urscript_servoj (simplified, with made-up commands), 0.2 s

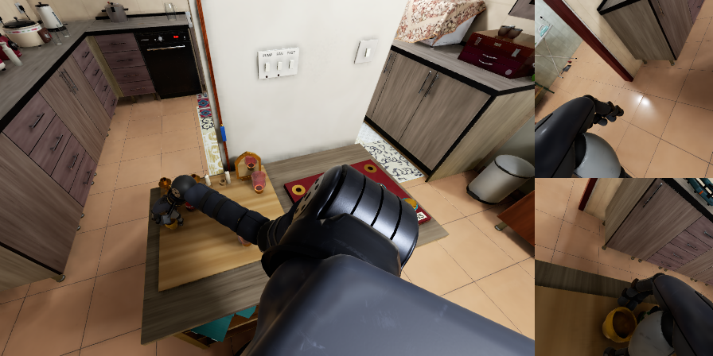R joints 19 15 -2 78 29 -63 -24, 596 -269 43, 0 0 -100, 94 34 0, 56, tips 15 11 124, 24 82 126, 7 83 126, -10 40 66, -21 39 59. L joints 60 92 -67 141 52 -69 69, 400 340 297, 0 0 -100, -98 -20 0, 96, tips 15 12 123, 21 -106 124, 4 -106 125, -13 -107 122, -28 -104 102. Torso joints 815. Base. Head -61 47. Camera 88 -70 726, 33 -60 -73, -88 -48 0
right: servoj([0.3350, 0.2549, -0.0350, 1.3600, 0.5012, -1.0972, -0.4133])
right: rq_move(105)
right: set_thumb([0.015, 0.011, 0.124])
right: set_index([0.024, 0.082, 0.126])
right: set_middle([0.007, 0.083, 0.126])
right: set_ring([-0.010, 0.040, 0.066])
right: set_little([-0.021, 0.039, 0.059])
left: servoj([1.0539, 1.6118, -1.1623, 2.4649, 0.9048, -1.2026, 1.1982])
left: rq_move(0)
left: set_thumb([0.015, 0.012, 0.123])
left: set_index([0.021, -0.106, 0.124])
left: set_middle([0.004, -0.106, 0.125])
left: set_ring([-0.013, -0.107, 0.122])
left: set_little([-0.028, -0.104, 0.102])
set_torso([0.815])
set_base([0.000, 0.000, 0.0000])
set_head([-1.0729, 0.8215])

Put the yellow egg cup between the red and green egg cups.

right: rq_move(168)
right: set_thumb([0.015, 0.023, 0.124])
right: set_index([0.024, 0.069, 0.126])
right: set_middle([0.007, 0.069, 0.126])
right: set_ring([-0.010, 0.041, 0.065])
set_base([0.000, 0.000, 0.0001])
